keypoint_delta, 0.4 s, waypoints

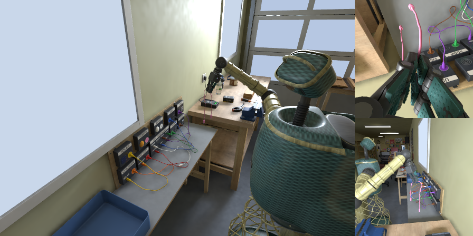R 241 553 1470, -32 94 7, -82 -24 -51, 4. Base. Camera 942, -1 48 88, 100 2 0

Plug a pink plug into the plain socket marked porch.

R481590495516504491523509495
